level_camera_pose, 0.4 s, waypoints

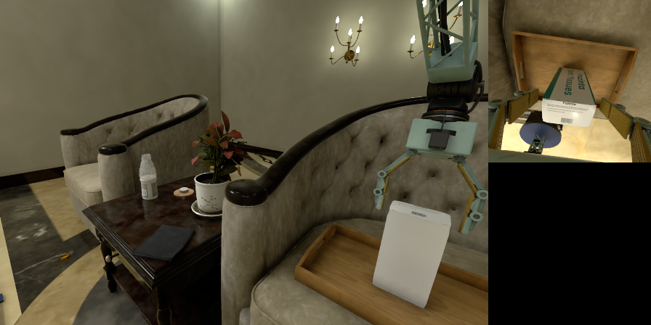R 442 278 496, -22 94 -25, 76 0 -65, 154. Base. Camera 940, 1 28 96, 100 -2 0
R611569374478594475576500435154 B500500500

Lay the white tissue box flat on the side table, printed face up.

R608579372479594475576499435138
